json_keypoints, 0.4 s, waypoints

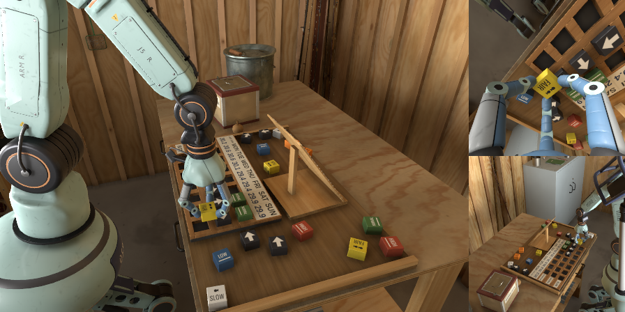R 276 -85 97, 1 0 -100, 97 23 1, 40, tips 0 -28 146, 25 14 146, -24 14 146. Base. Camera 200 -645 586, 21 82 -53, 96 -27 -4
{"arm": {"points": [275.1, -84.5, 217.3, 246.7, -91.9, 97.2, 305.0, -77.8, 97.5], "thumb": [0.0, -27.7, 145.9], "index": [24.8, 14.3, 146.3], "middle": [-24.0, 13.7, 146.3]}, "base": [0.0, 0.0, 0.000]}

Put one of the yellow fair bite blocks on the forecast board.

{"arm": {"points": [257.0, -71.7, 199.9, 235.1, -77.2, 79.9, 278.6, -65.9, 79.9], "thumb": [0.0, -24.7, 144.9], "index": [20.1, 11.8, 144.8], "middle": [-19.3, 10.8, 144.3]}, "base": [-0.2, 0.0, 0.000]}
